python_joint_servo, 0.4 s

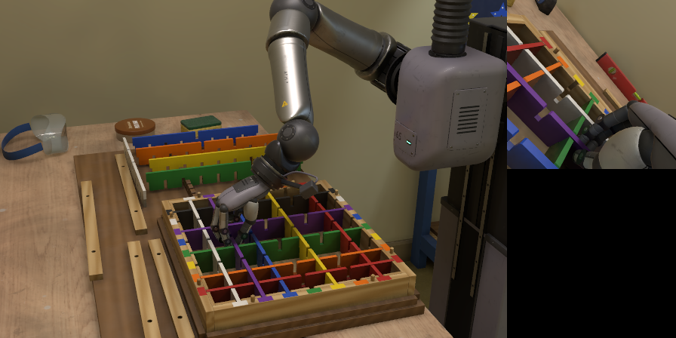R joints 123 -3 54 99 -108 -57 112, 501 126 63, 11 2 -99, 99 -3 11, 2, tips 12 32 104, 20 47 105, 5 47 105, -8 29 53. Torso joints 759. Base. Camera 753 1100 636, -26 -88 -40, -96 28 0
arm.servo_j([2.144, -0.049, 0.936, 1.720, -1.894, -0.996, 1.959])
arm.gripper.move(0.002)
arm.move_thumb(0.012, 0.032, 0.104)
arm.move_index(0.020, 0.047, 0.105)
arm.move_middle(0.005, 0.047, 0.105)
arm.move_ring(-0.008, 0.029, 0.053)
torso.move(0.759)
base.move(0.000, 0.000, 0.000)

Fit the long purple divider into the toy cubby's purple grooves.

arm.servo_j([2.143, -0.050, 0.935, 1.720, -1.894, -0.996, 1.960])
arm.gripper.move(0.010)
arm.move_thumb(0.012, 0.028, 0.104)
arm.move_index(0.020, 0.050, 0.105)
arm.move_middle(0.005, 0.051, 0.105)
arm.move_ring(-0.008, 0.029, 0.052)
